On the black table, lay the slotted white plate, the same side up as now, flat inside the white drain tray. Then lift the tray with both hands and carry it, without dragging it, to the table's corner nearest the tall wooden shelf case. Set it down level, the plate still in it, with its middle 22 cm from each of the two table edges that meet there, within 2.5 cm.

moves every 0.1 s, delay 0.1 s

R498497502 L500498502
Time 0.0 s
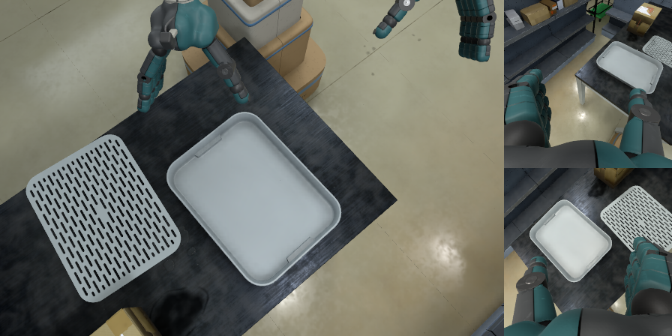C573 R472688350504584446401511509156t500404681i543593684m514593684r486593684l457593684e395603406 L591680376480562424403494522157t500597680i543407683m514407683r486407683l457407683e573687487

R498497501
R499496498499500500500
R499494492498499500500
R499493485496498500500
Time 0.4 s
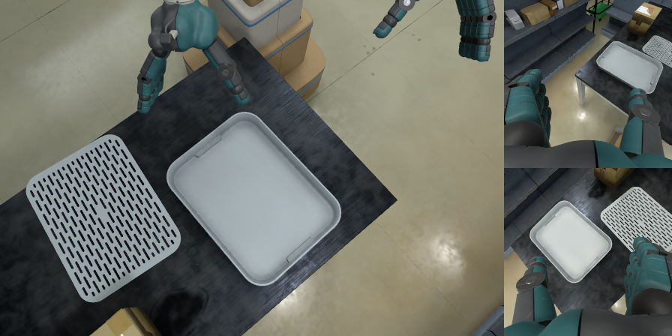C573 R473688348505583445401511508156t500404681i543593684m514593684r486593684l457593684e394605406 L591680376480562424403494522157t500597680i543407683m514407683r486407683l457407683e573687487

R499492479495498500500
R500491474495497500500
R499490470494497501500
R499492467493497501500
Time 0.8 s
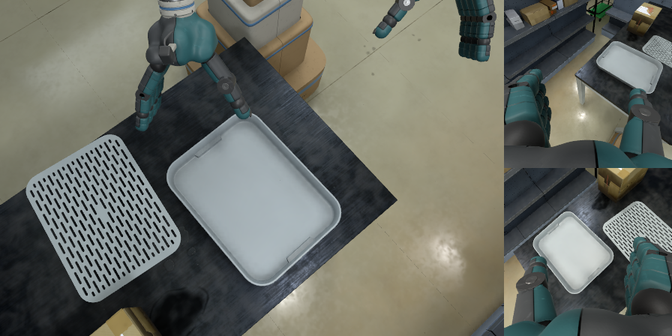C573 R473685337506580440401510504156t500404681i543593684m514593684r486593684l457593684e394612406 L591679376480562424403494522157t500597680i543407683m514407683r486407683l457407683e573687487

R499495466494497502500
R499498466495497502500
R501501467495496503500
R503506469496496504500
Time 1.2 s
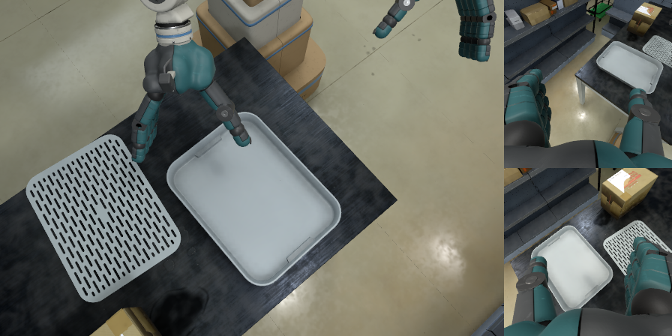C573 R473684322507576435400507498156t500404681i543593684m514593684r486593684l457593684e396629405 L591679376480562424403494522157t500597680i543407683m514407683r486407683l457407683e573687487

R507511472498496505500
R512516476500495505500
R517520480501493505500
R522523485502492505500
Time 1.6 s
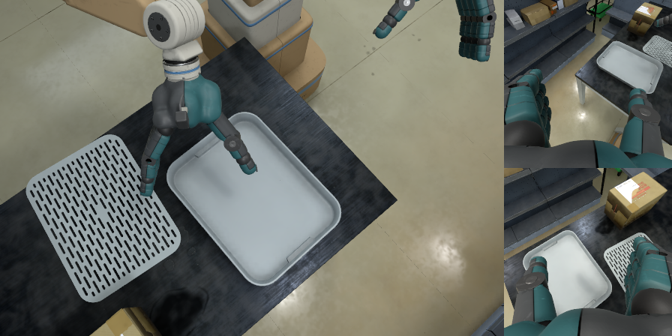C573 R477691309507576436401500490156t500404681i543593684m514593684r486593684l457593684e406651403 L591680376480562424403495522157t500597680i543407683m514407683r486407683l457407683e573687487

R527524490503492505500
R531524495504491506500
R534524499504490505500
R534522502504490505500
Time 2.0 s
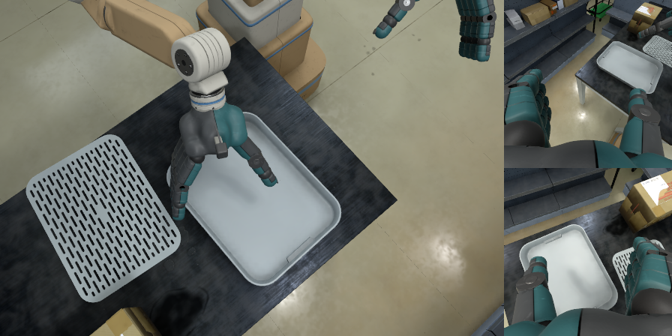C573 R487701305508580441403494478156t500404681i543593684m514593684r486593684l457593684e424667400 L591680376480562424403495522157t500597680i543407683m514407683r486407683l457407683e573687487

R531518504504491504500
R528514506504492503500
R524510506503493502500
R518506505502495502500
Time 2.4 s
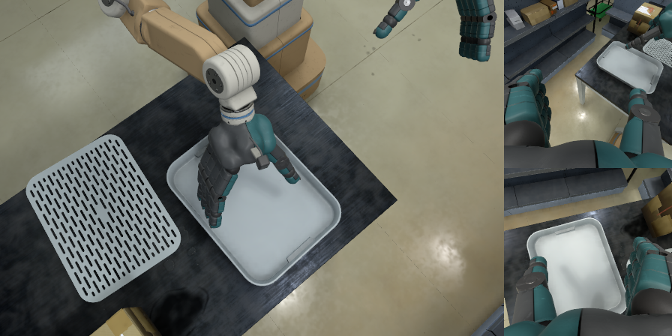C573 R500710306511585448407490463156t500404681i543593684m514593684r486593684l457593684e439675400 L591680376480562424403494522157t500597680i543407683m514407683r486407683l457407683e573687487

R511503504501497501500
hold
hold
R499498502
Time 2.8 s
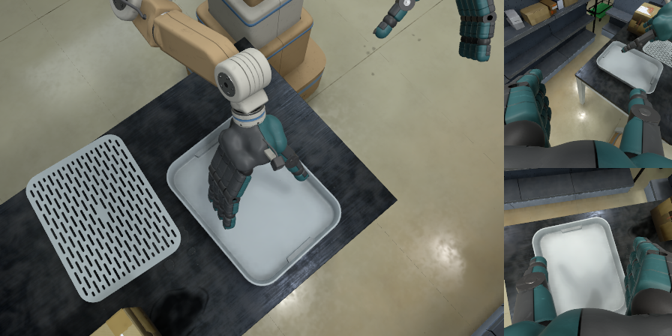C573 R506713307512586450410489458156t500404681i543593684m514593684r486593684l457593684e444677400 L591680376480562424403494522157t500597680i543407683m514407683r486407683l457407683e573687487

hold
hold
hold
R500497502
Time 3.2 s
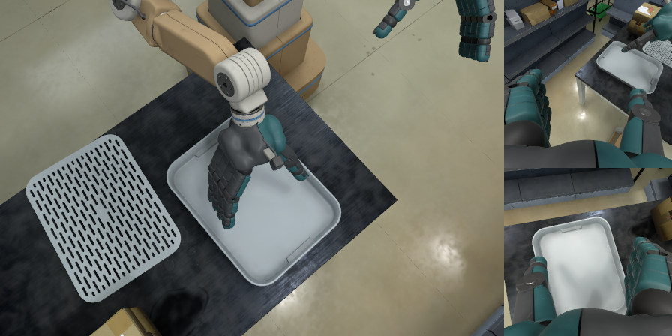C573 R506713307513586450410489458156t500404681i543593684m514593684r486593684l457593684e444677400 L591680376480562424403494522157t500597680i543407683m514407683r486407683l457407683e573687487

R500496503
R500496503
hold
hold
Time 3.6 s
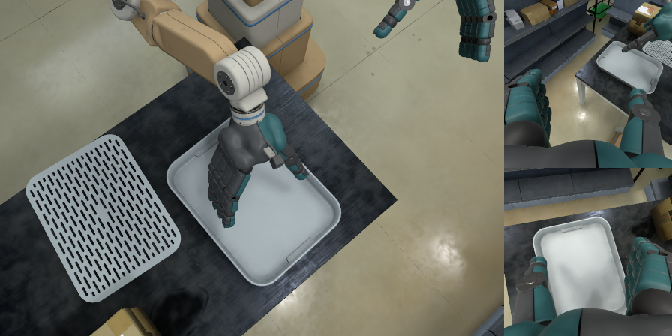C573 R506712307513586450410489458156t500404681i543593684m514593684r486593684l457593684e444677400 L591679376480562424403494522157t500597680i543407683m514407683r486407683l457407683e573687487

hold
R500501502e506503498 L500502502e503502498
R500508502e505510498 L500509502e503508498
R500516502e505517498 L500517501e503516498
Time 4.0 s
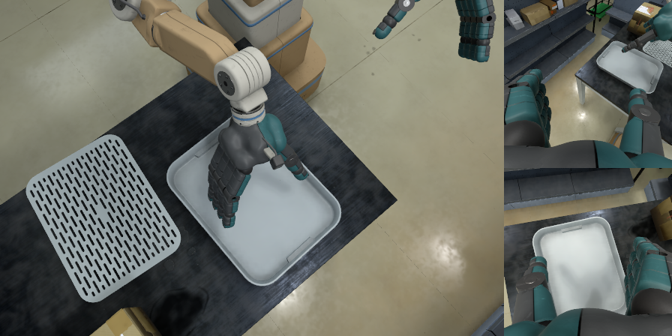C573 R506714307512586450410489458156t500404681i543593684m514593684r486593684l457593684e444677400 L591681376480562424403494522157t500597680i543407683m514407683r486407683l457407683e573687487

R500522501e505522498 L500522501e502520498
R500526501e506524500 L500526502e501522500
R500522502e505522499 L500523502e501521499
R499519502e504521498 L500520502e502520498
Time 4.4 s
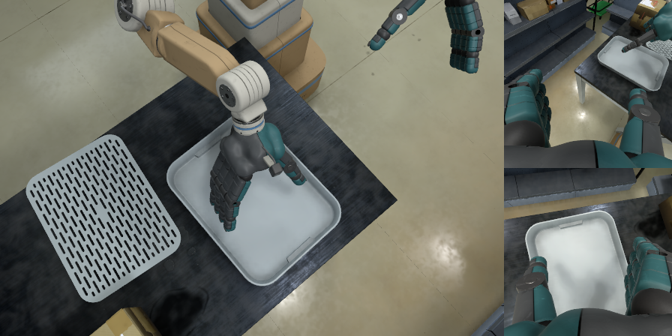C573 R506725307512586450410489458156t500404681i543593684m514593684r486593684l457593684e444686400 L591692376479562424403494522157t500597680i543407683m514407683r486407683l457407683e572696487

R499517501e504520497 L500518502e503519497
R500519501e505520497 L500519502e503519497
R501518502e505520497 L500519501e503519497
R500518502e505520497 L500519501e503519497
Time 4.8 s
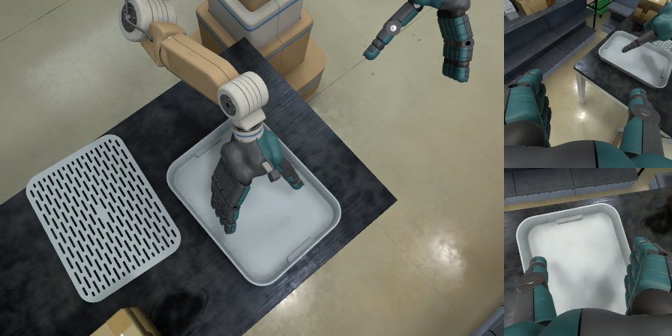C573 R506733307512586450410489458156t500404681i543593684m514593684r486593684l457593684e444695400 L591699376480562424403494522157t500597680i543407683m514407683r486407683l457407683e572706487

R500517501e504520497 L500517502e503519497
R500514501e504518496 L500514502e504518496
R500507502e503514495 L500508502e505514495
Le505506496
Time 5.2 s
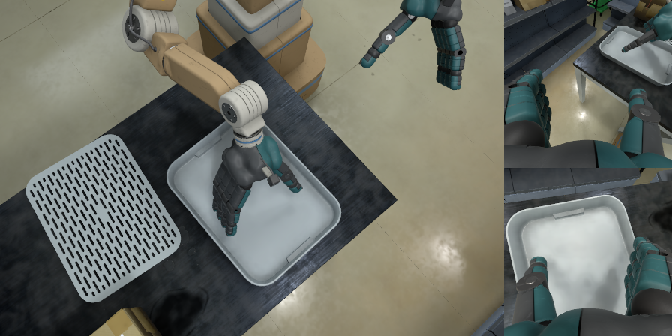C573 R506741307513586450410489459156t500404681i543593684m514593684r486593684l457593684e444704399 L591709376480562424403494522157t500597680i543407683m514407683r486407683l457407683e572715486

hold
hold
hold
L500500501
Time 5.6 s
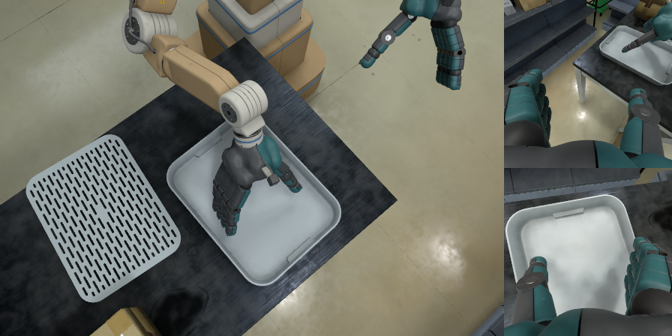C573 R506741307513586450410489458156t500404681i543593684m514593684r486593684l457593684e443705399 L591708377480562424403495522157t500597680i543407683m514407683r486407683l457407683e573716486

R500500501t500503500i500497500m500497500r500497500l500497500
R500501501t500503501i500499500m500499500r500499500l500499500
R500503501t500500499
R500504502t500502501i500499500m500499500r500499500l500499500
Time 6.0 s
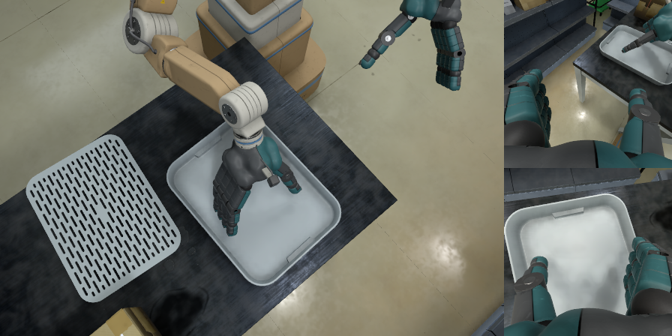C573 R506742307513586450410489458156t500406681i543591684m514591684r486591684l457591684e443706399 L591709376480562424403494522157t500597680i543407683m514407683r486407683l457407683e573716486

R500504502500500501500t500507503i500496501m500496501r500496501l500496501
R499503501t500501500i500501500m500501500r500501500l500501500
R500503501t500503501i500499500m500499500r500499500l500499500
R500504502t500506502i500498501m500498501r500498501l500498501
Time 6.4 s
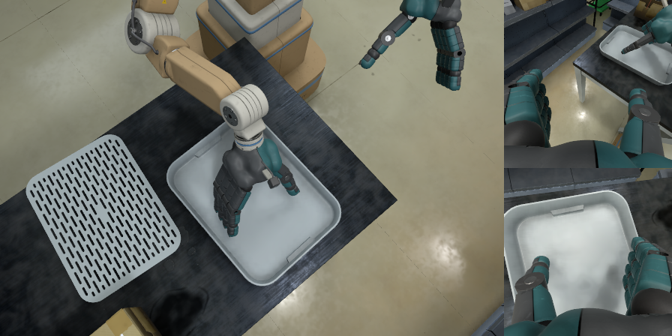C573 R506745307512586450410488458155t500409682i543590684m514590684r486590684l457590684e444707400 L591709376480562424403494522157t500597680i543407683m514407683r486407683l457407683e573716486

R500504502t500508502i500496501m500496501r500496501l500496501
R500504501t500506502
R500503501t500495498i500502499m500502499r500502499l500502499
R500503501t500492497
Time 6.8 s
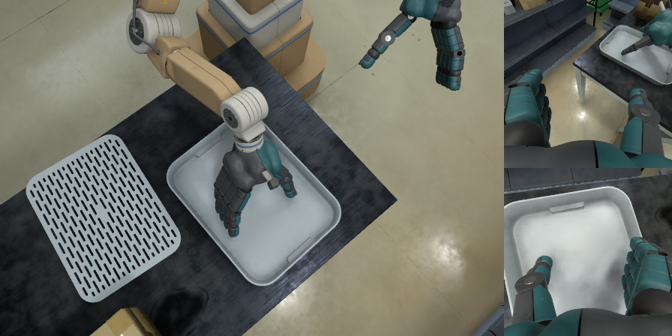C573 R506747307512586450410488458146t500415684i543587685m514587685r486587685l457587685e444708401 L591709376480562424403494522157t500597680i543407683m514407683r486407683l457407683e573716486

R500503501
R500504502
R500504502
R500504501
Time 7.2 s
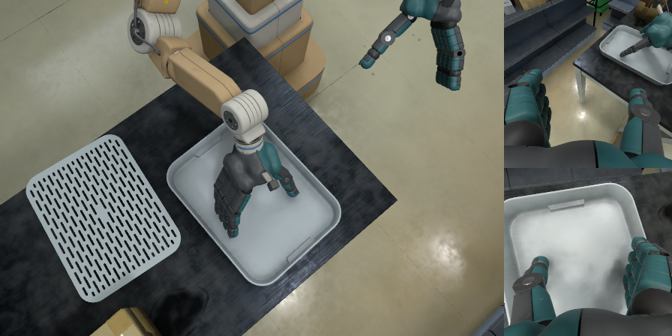C573 R506749307512586450410488458156t500408681i543590684m514590684r486590684l457590684e445709401 L591709376480562424403494522157t500597680i543407683m514407683r486407683l457407683e573716486

R500503501t500499499
R500498502
hold
hold
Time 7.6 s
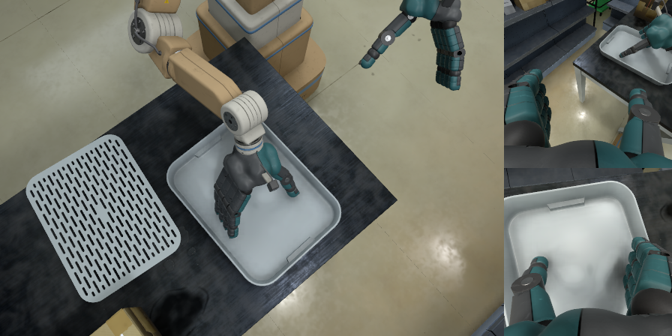C573 R506751307512586450410488458156t500407681i543590684m514590684r486590684l457590684e445709402 L591709376480562424403494522157t500597680i543407683m514407683r486407683l457407683e573716486

hold
hold
hold
hold
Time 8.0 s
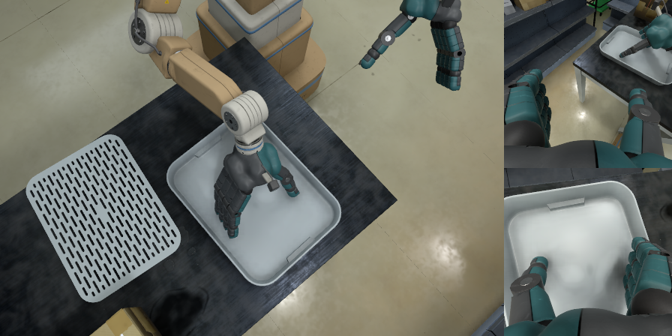C573 R506751307512586450410488458156t500407680i543590684m514590684r486590684l457590684e445709402 L591709376480562424403494522157t500597680i543407683m514407683r486407683l457407683e573716486

R500500501
R500503501l500500499
R506504505500497500500
R515504510500493500500
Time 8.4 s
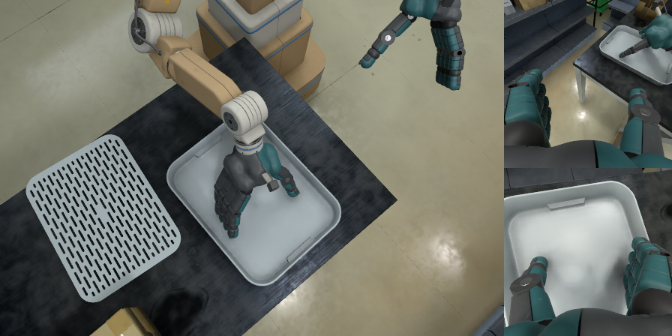C573 R506751307512586450410489458156t500407680i543590684m514590684r486590684l457590684e445709402 L591708377480562424403494522157t500597680i543407683m514407683r486407683l457407683e573716486

R524504514500490501500i500499500m500499500r500499500l500499500
R528504517500488501500l500498500
R530505518500487501500
R530505519500486501500l500498500
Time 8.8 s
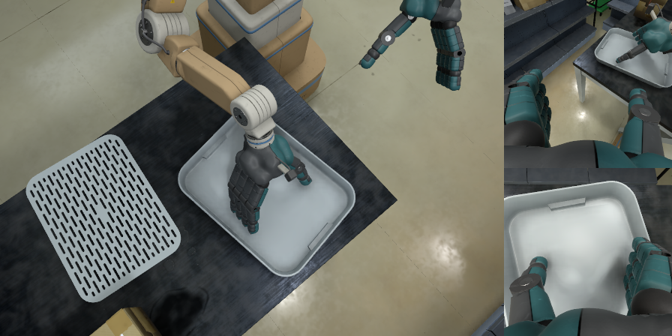C573 R517751313520586453418489444156t500406680i543591683m514591683r486591683l457591683e449712403 L591709376480562424403494522157t500597680i543407683m514407683r486407683l457407683e573716486

R530505519500486501500t500501501
R529504519499486501500
R529504519499487501500t500502501
R529505519499487501500l500498501
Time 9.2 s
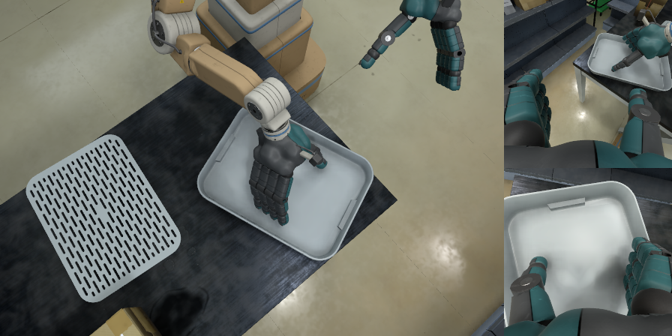C573 R530751320529586458431489429156t500405680i543590683m514590683r486590683l457590683e455714405 L591709376480562424403494522157t500597680i543407683m514407683r486407683l457407683e573716486

R525505517499488501500
R519505514499491501500t500503501
R511505509499494501500
hold
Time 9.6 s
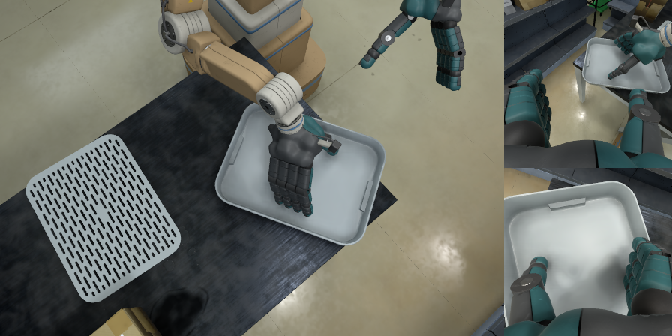C573 R540751326536586463442489419156t500406680i543591683m514591683r486591683l457591683e461716407 L591709376480562424403494522157t500597680i543407683m514407683r486407683l457407683e573716486

Rl500497501
R499505502499500501500
R499504502
R498496501
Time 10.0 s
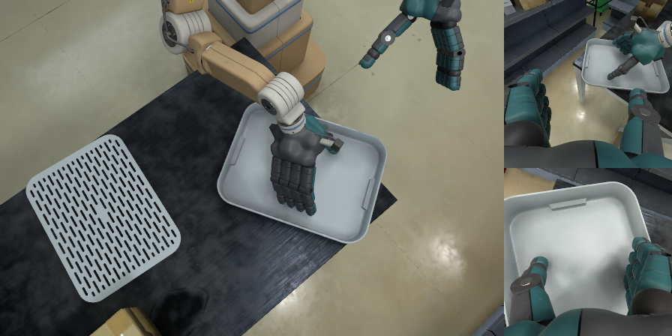C573 R540751326536586464443489418156t500407680i543591683m514591683r486591683l457591683e461716407 L591709376480562424403494522157t500597680i543407683m514407683r486407683l457407683e573716486

R495483500499501501500
R489468498
R482458495499501500500t500499500l500499501
R469467490499502500500l500500501
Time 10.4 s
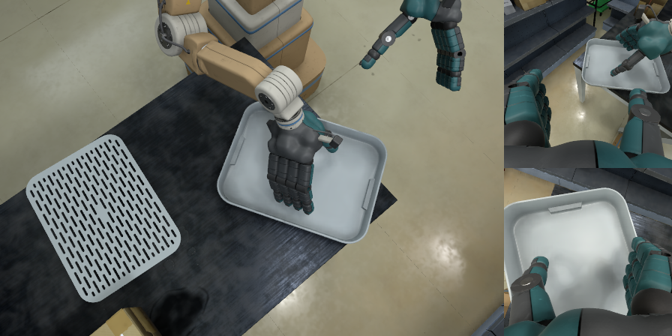C573 R537743325535586463442488419156t500408681i543590683m514590683r486590683l457590683e459714405 L591709376479562424403494522157t500597680i543407683m514407683r486407683l457407683e573716486

R458482484500502500500l500501500
R451494482500502500500l500501500
R450497481500502500500l500500501
R450498482500502500500l500500501
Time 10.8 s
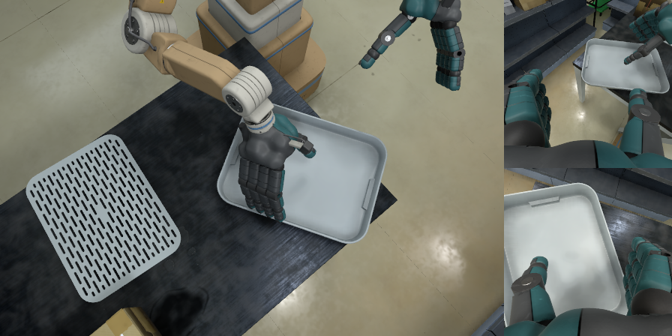C573 R519736318534586461440488421156t500407681i543590683m514590683r486590683l457590683e443705399 L591709376479562424403494522157t500597680i543407683m514407683r486407683l457407683e573716486

R450498482499502500500l500500501
R450498482499503500500l500500501
R450498482l500499500
R450498482500503500500l500499500
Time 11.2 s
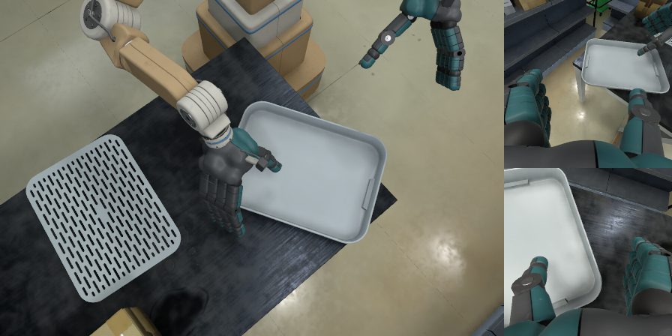C573 R497736309533586460437488423156t500407681i543590684m514590684r486590684l457590684e424694398 L591708376479562424403494522157t500597680i543407683m514407683r486407683l457407683e573716486

R450498482499503500500l500499500
R450498482499503500500l500501500
R450498482
R450498482499502500500
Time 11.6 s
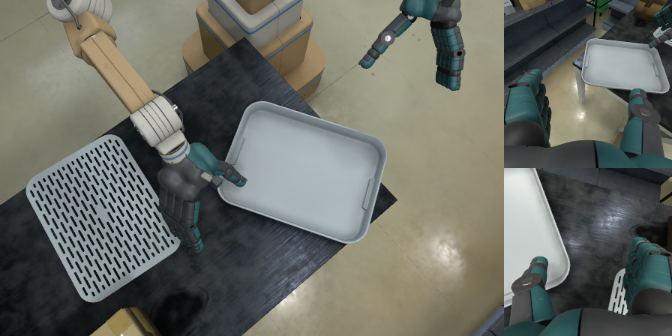C573 R476736301532585459434488425156t500407681i543590683m514590683r486590683l457590683e412682399 L591709376479562424403494522157t500597680i543407683m514407683r486407683l457407683e573716486

R450498482499503500500
R450498482499503501500
R450498482499503501500
R450498482499503500500
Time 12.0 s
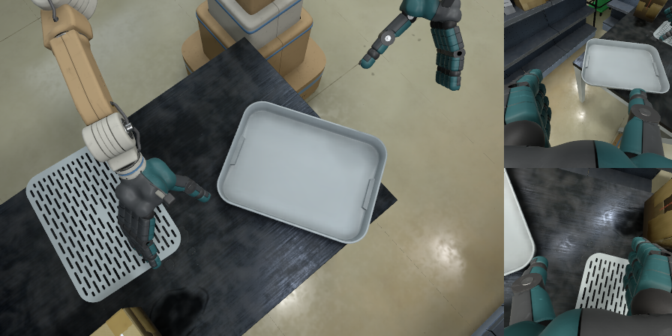C573 R457737293531585458433488427156t500407681i543590683m514590683r486590683l457590683e407674399 L591709376480562424403494522157t500597680i543407683m514407683r486407683l457407683e574716486

R450499482499503500500
R454504484499503501500
R458510486499503501500
R468515490499503501500
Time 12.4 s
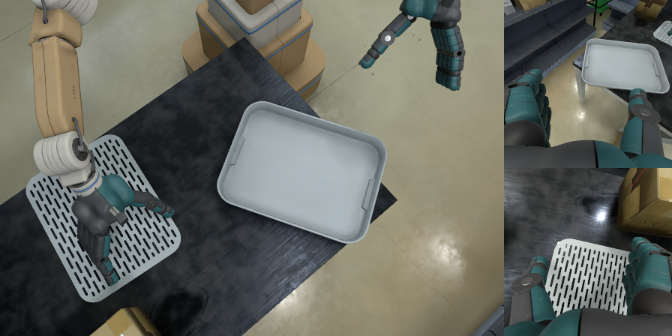C573 R433738284530585456430488430156t500407681i543590683m514590683r486590683l457590683e409672396 L591708376480562424403494522157t500597680i543407683m514407683r486407683l457407683e574716486

R480517494
R491512498
R498503502500501501500
R501498503
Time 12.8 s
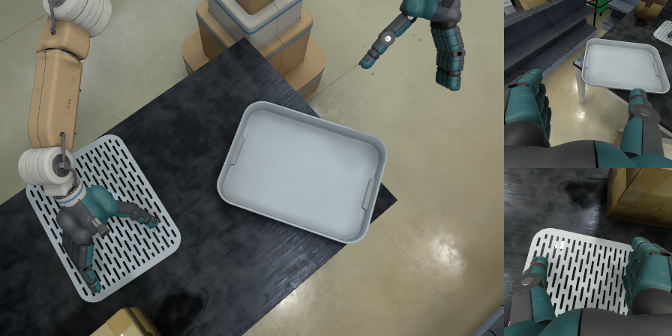C573 R425745280529585455429488431156t500407681i543590683m514590683r486590683l457590683e415674392 L591709376480562424403494522157t500597680i543407683m514407683r486407683l457407683e574717486

hold
hold
hold
R501499503
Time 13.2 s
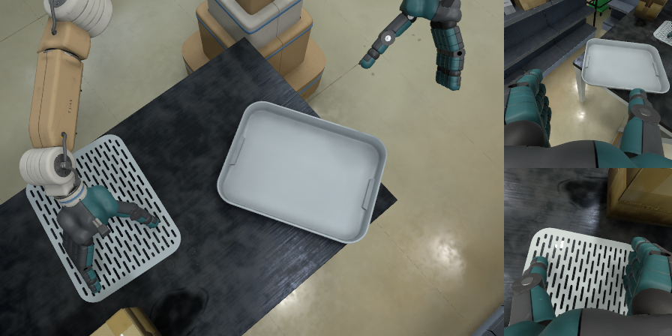C573 R425745281528585456428488431156t500407681i543590683m514590683r486590683l457590683e415675392 L591709376480562424403494522157t500597680i543407683m514407683r486407683l457407683e574717486

R501501503
R501502503
R501503503
R500503503
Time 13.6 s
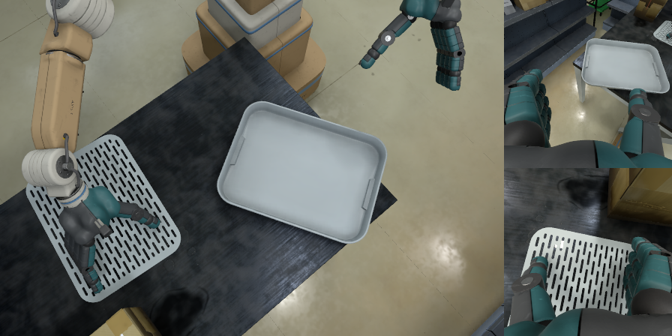C573 R425747281528585456428488431156t500407681i543590683m514590683r486590683l457590683e416675392 L591709376480562424403494522157t500597680i543407683m514407683r486407683l457407683e574716486

R500503503
R500502503
R500503503
R501497504
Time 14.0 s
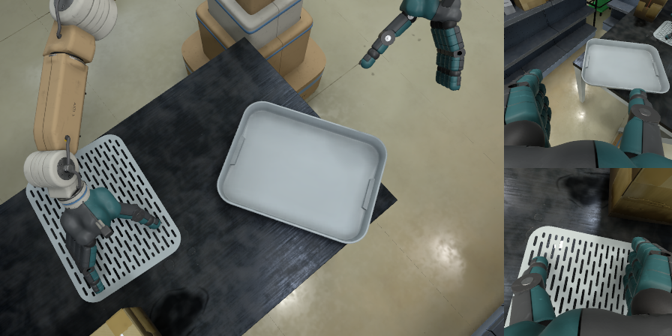C573 R425748280528585456428488431156t500406681i543590683m514590683r486590683l457590683e418676391 L591708376480562424403494522157t500597680i543407683m514407683r486407683l457407683e574716486

hold
Rt500501500
hold
hold
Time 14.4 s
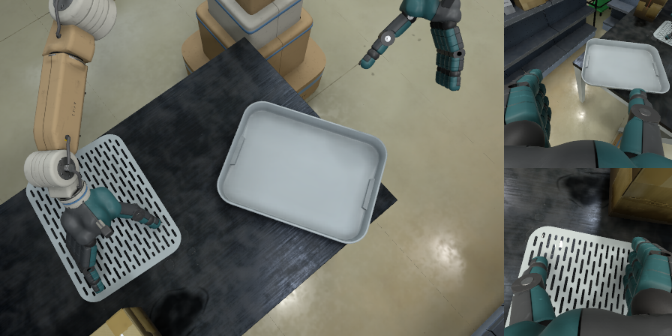C573 R425748281528585456428488431156t500407680i543590683m514590683r486590683l457590683e417676392 L591709376480562424403494522157t500597680i543407683m514407683r486407683l457407683e574716486

hold
R500499502
R500501502
R500502505499502500500t500501500
